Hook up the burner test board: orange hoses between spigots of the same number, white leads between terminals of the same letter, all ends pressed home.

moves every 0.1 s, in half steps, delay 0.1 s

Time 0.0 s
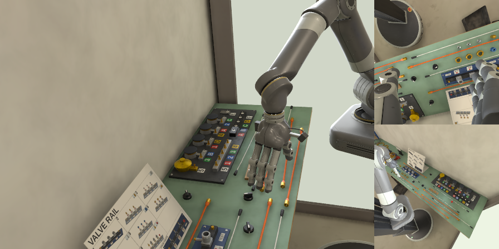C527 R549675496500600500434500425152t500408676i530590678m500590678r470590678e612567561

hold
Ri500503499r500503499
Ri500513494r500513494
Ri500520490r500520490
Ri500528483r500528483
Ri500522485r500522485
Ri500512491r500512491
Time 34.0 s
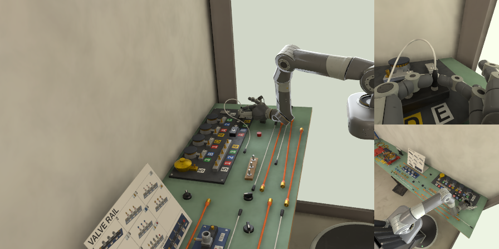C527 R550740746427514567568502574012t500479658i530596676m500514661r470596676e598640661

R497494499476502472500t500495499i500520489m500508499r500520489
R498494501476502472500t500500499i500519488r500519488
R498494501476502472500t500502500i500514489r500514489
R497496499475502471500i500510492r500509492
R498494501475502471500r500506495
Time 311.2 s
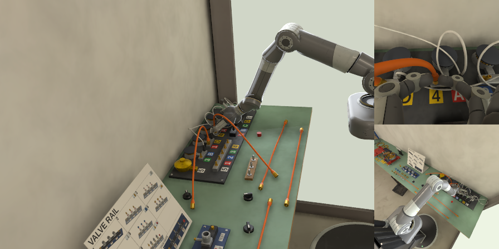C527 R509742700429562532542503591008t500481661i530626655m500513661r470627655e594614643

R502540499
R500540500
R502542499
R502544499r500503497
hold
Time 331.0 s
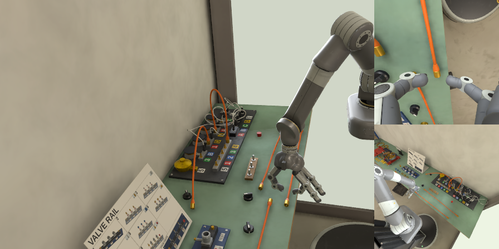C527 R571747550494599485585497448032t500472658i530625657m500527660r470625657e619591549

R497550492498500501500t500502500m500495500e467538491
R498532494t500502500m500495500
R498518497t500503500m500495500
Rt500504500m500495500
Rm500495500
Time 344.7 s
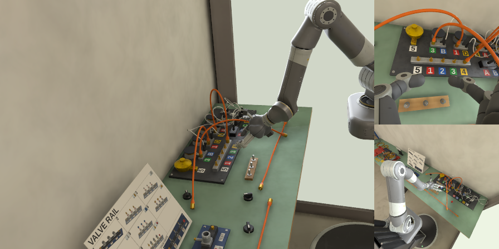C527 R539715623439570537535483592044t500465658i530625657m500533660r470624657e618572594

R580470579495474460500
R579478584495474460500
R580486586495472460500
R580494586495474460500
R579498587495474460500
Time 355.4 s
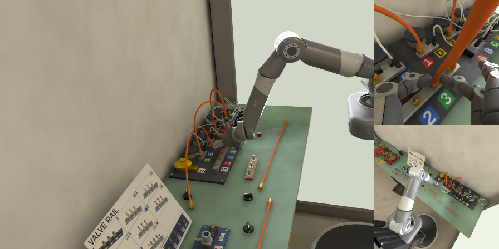C527 R517741656468562572591498542014t500479658i530595676m500516661r470595676e585610603

R517468462t500486500i500517491m500516499r500519490
R528456452t500488501i500519489m500515499r500520489
R550448456500492490500i500515490r500517488
R573448472499482481500i500512491m500504500r500512491e551424507
R584462503499472474500t500499500i500510491r500509493
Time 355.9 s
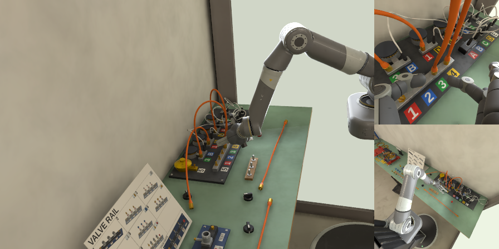C527 R526730645467563570588494546043t500466658i530615665m500532660r470617664e594595599

R585478532499464467500i500508493r500506495
R581490544500460464500
R576492545499460467500r500502498
R570492542499460467500
R565492543499458467500
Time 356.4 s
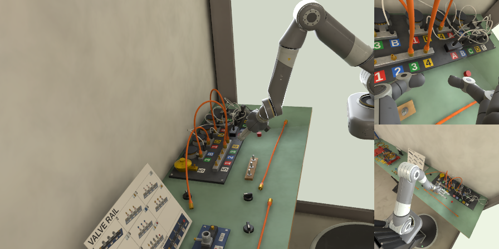C527 R549725653465574558561471574044t500465658i530624657m500532660r470623659e608581611

R560494546500458468500
R557496551500458468500r500503497
R553498553499458470500
R550498553500458471500
R547498555501458470500
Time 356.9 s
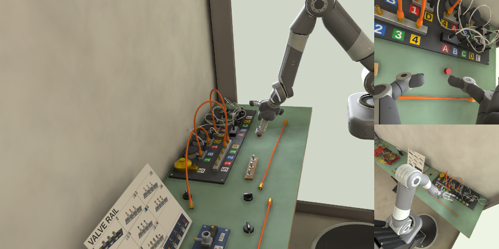C527 R565724667468584544515459590044t500465658i530624657m500532660r470622659e620574621

R545498556501458470500
R545500556500458471500
R545500556500456471500
R547498558500456471500
R547500558500458471500
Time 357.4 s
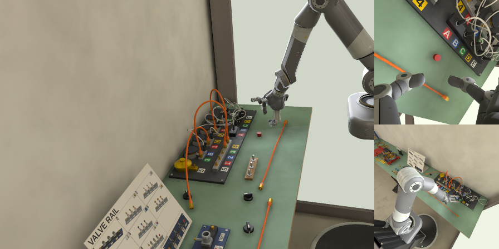C527 R578724682476592532465461585044t500465658i530624657m500532660r470622659e624573627

R548502557500458471500
R552506559498456472500
R555512559498456472500
R558516560496458473500
R556520554496462476500
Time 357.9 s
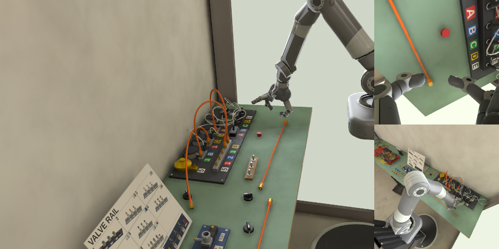C527 R593726698490597524424477561044t500465658i530624657m500532660r470622659e625576637

R554522548495468479500
R546520539496474483500
R533516531498482489500
R517510515498490494500
R505502504
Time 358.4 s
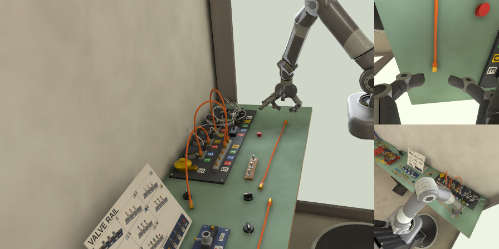C527 R605731709500598518408493540044t500465658i530624657m500532660r470622659e626581647

hold
hold
R500530507500504500500t500506500m500496500r500502498
R500562514m500495500
R498576518500504500500t500506500
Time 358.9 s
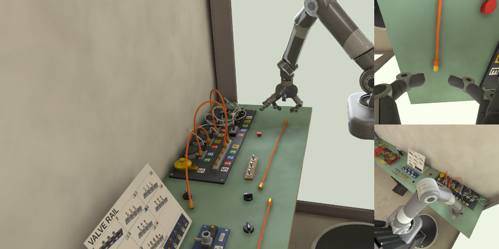C527 R606736710501598518409493540040t500468658i530624657m500531660r470622660e624586651

R500574517501506502500t500504500m500495500r500503497
R501564512t500503500m500495500
R501550509m500495500
R500532507t500503499m500495500
R502518503t500503499m500495500
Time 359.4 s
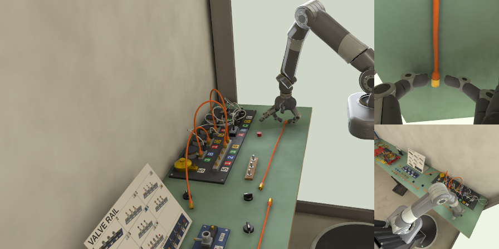C527 R605753714501598518410493543027t500473658i530624657m500523660r470621660e619597660

R501508502t500504500m500495500
Rm500495500
Rt500503501m500495500
Rt500503500m500495500
Rt500504500m500495500
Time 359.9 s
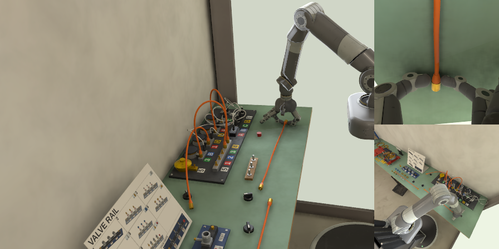C527 R606755714501598518410493543016t500477657i530624657m500516660r470621660e619598661

Rt500504500m500495500
Rt500499500m500499499
R497502499503500501500t500501500i500495504m500497498r500501499
R499500498514500495500i500493506r500498502
R499496498526502492500t500502499i500492506m500496498r500496503
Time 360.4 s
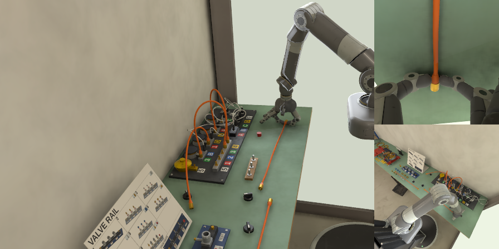C527 R606755714501598520410492543012t500478657i530622659m500514660r470620661e616598657

R499492498530504491500t500502500i500492506r500496503
R499490498530502491500i500492506
R500490500531502489500i500494505m500496499r500495504
R500490500531504489500t500503499i500493505r500495504
R499490498534504489500
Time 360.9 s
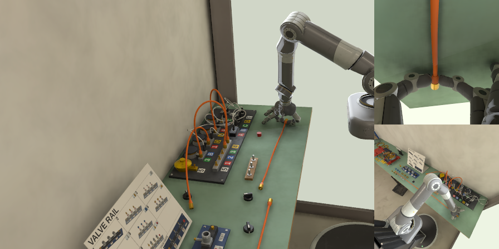C527 R606753715510589545410489542011t500479658i530611667m500513660r470614666e593607632

R500490500534504489500m500496498r500500499
R500488500534504486500i500497501
R500488500533504485500
R497488499533504485500
R497490499524504489500
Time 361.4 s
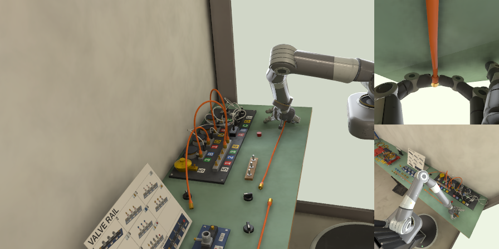C527 R606750715522570568410486542011t500479658i530605671m500513660r470608670e577635596

hold
hold
R501502502502498499500
hold
Rt500503499i500501500m500495498
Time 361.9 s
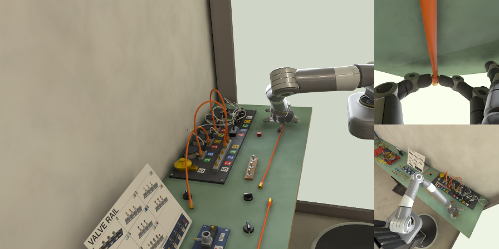C527 R606749715524563573410486542010t500479658i530605671m500513660r470608670e577642589

R501492502t500511495i500503499m500484491r500507495
R500480500t500519489i500501500m500471480
R503464501502496506500t500526482i500496502m500462467r500504497
R508452502505492511500i500494503r500501500
R526446509508490519500t500527481i500493504m500460466r500499501e513426530
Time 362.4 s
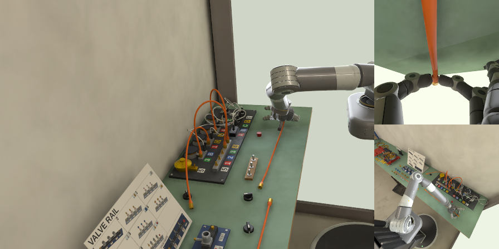C527 R606743715521563575410483540010t500480658i530605671m500513661r470610669e578633591

R540446516514488527500i500493504m500460465r500499501e517420556
R550450519510488532500i500493503r500497502e526412591
R551456521505488535500t500527480i500495502r500498501e539408618
R551462521501488538500
R547468519494490538500
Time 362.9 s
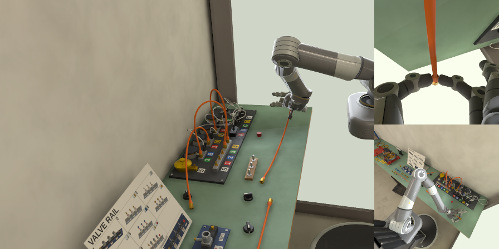C527 R617729720495559580415455528009t500480659i530595676m500513661r470605672e587610616

R541472518487492538500
R540470519485494539500
R540470519484496540500
R538468520483496543500
R535462522480498545500
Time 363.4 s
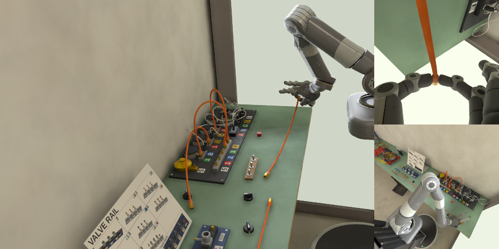C527 R627721725469561573435430530009t500480659i530595676m500513661r470603673e613592647

R531456525477500547500
R525452522474504547500e602460540
R517450522471506546500e588466522
R507450522470510545500e576468511
R499452520469512543500
